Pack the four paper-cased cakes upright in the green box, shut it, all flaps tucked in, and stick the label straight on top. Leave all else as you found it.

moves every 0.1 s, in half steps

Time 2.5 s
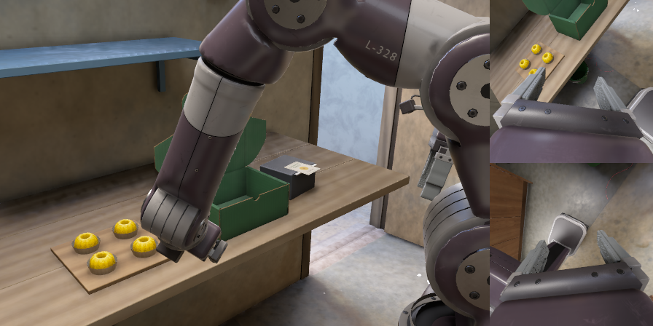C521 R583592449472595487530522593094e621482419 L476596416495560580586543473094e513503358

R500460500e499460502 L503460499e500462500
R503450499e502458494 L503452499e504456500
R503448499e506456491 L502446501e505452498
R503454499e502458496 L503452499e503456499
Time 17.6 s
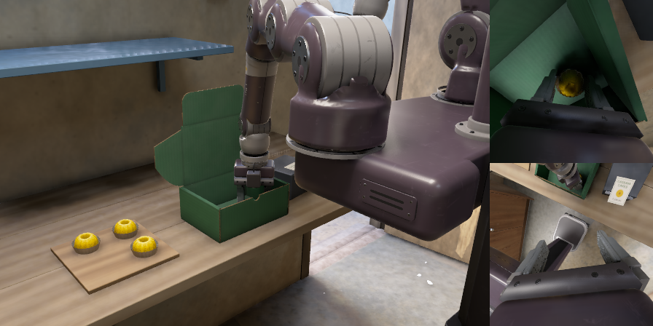C521 R551558503473595485524522595094e590447477 L505634513500600507600500494053e512516476

hold
hold
L499500497
L497500497
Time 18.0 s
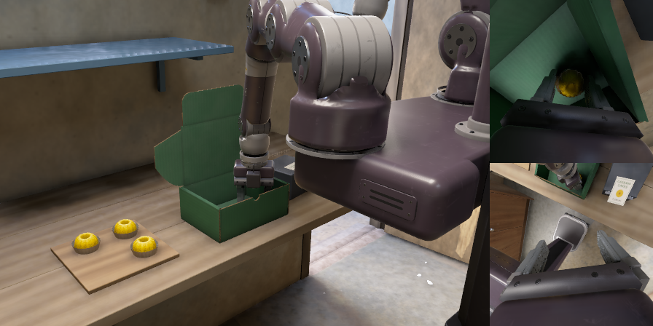C521 R551558503473595485524522595094e590447477 L505634513500600506600500494053e512516476

hold
hold
hold
L501498498500500500511
hold
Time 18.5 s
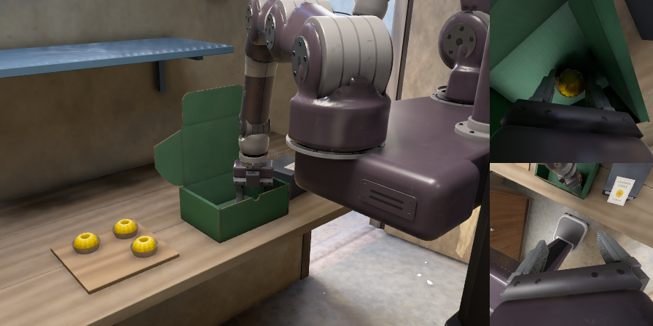C521 R551558503473595485524522595094e590447477 L505634512500600506600500494064e512516476

hold
hold
L501472498
L502428496
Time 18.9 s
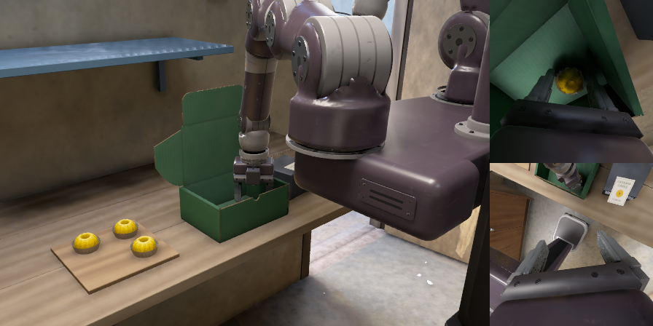C521 R551558503473595485524522594094e590447477 L505630513500600506600500494064e512514475

L500396496
L499388493
L479410476502496501500
L449446451504490502500
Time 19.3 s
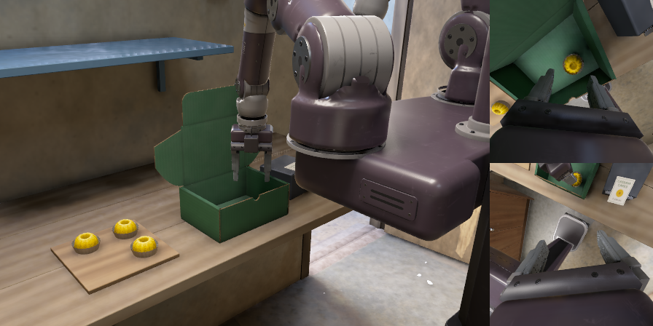C521 R552558503473595485524522594094e590447477 L502610509499600509600501496064e511494470

L426474433504484502500
L418490426506482500500
L415494422506482502500
L417496423506484502500
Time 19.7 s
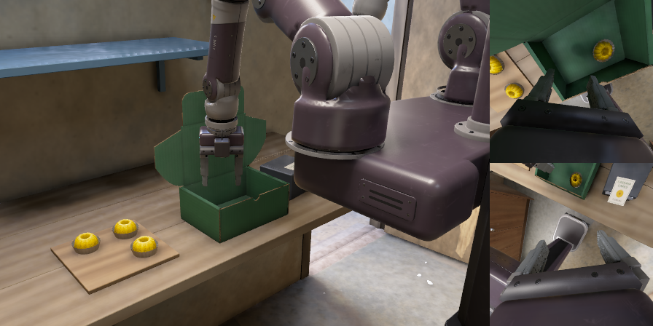C521 R551558503473595485524522594094e590447477 L483608494498599513600501509064e499487462

L424498428506482502500
L428502432507480503500
L431508435509478504500
L438514440509476506500
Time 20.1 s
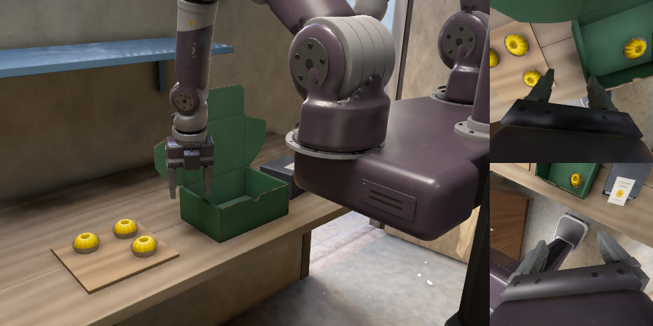C521 R551558503473595485524522594094e590447477 L469608482494598518597502522064e487487451

L447518446509474506500
L447520446511470505500
L444524442511466505500
L442526442511464505504
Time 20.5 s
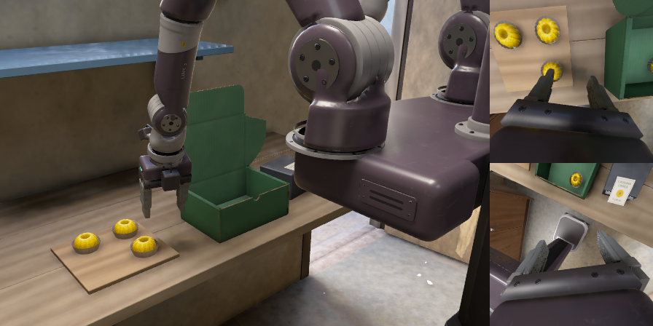C521 R551558503473595485524522594094e590447477 L454613469486596524588501547064e485494437

L441526444513464505500
L455520456511472505500
L479510476
hold
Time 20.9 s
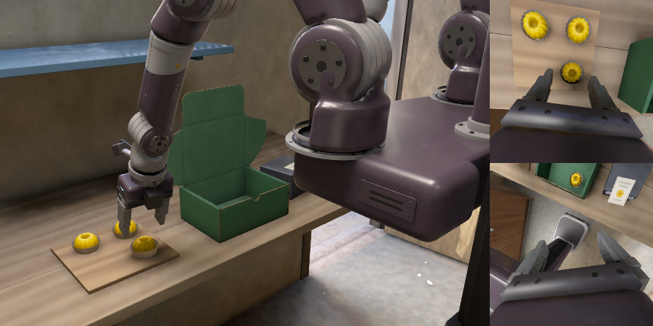C521 R551558503473595485524522595094e590447477 L445617462480594528580500560068e485502427

hold
hold
hold
hold
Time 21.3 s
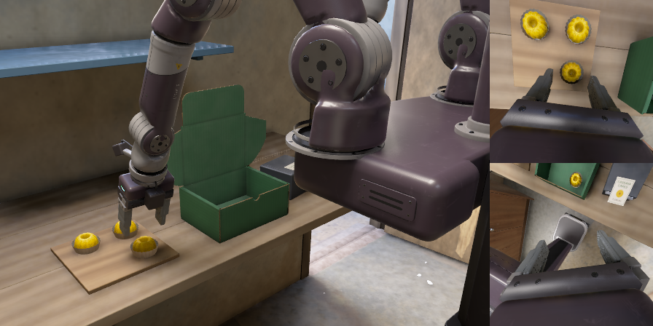C521 R551558503473595485524522595094e590447477 L446617462480594527580500560068e485502427

hold
hold
L503498499500498500500
hold
hold
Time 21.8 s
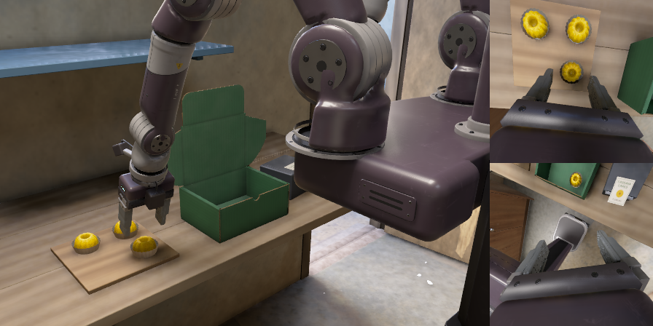C521 R551558503473595485524522595094e590447477 L446617462479594527580500561068e485502427

L502498501
hold
L502504501
L498524506500502500500
L495546511
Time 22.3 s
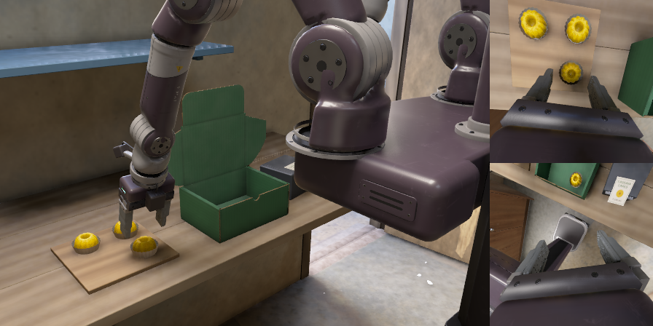C521 R551558503473595485524522595094e590447477 L446619463480594527580500560068e484504428

L493556512
L493554512500500500497
L495540507501500503496
L499522502501500503500
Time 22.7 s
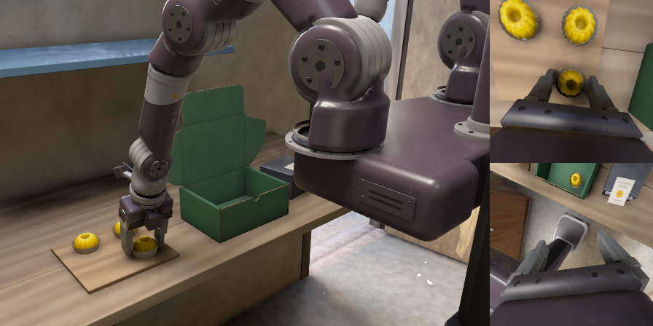C521 R551558503473595485524522595094e590447477 L444631465480594527580500560064e483515430

L503506499502500501497
hold
L500496500500500500497
hold
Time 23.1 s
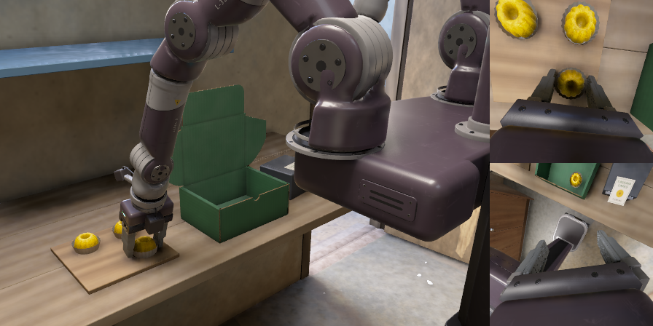C521 R551558503473595485524522595094e590447477 L444632465480594527580500560058e483517430

L500498500500500500497
hold
hold
hold
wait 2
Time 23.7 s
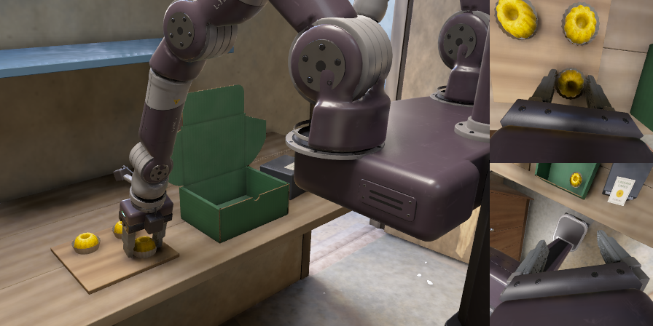C521 R551558503473595485524522595094e590447477 L444632465480594527580500560056e483516430

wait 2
L503498499500500500497
L503498499500500500496
L503498499500500500509
L501498498500500500497
hold
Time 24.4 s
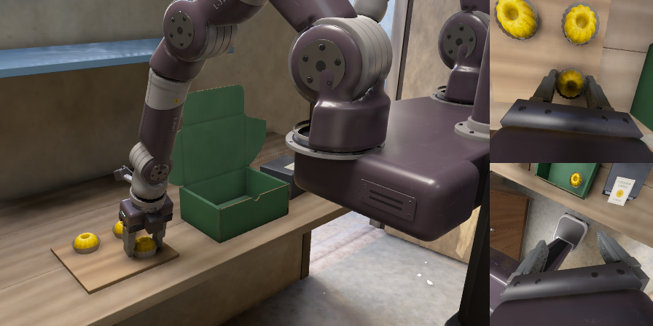C521 R551558503473595485524522595094e590447477 L444632465480594527580500560054e483516430

hold
L503498499499500502496
L503498499499500502509
L503498499500500500497
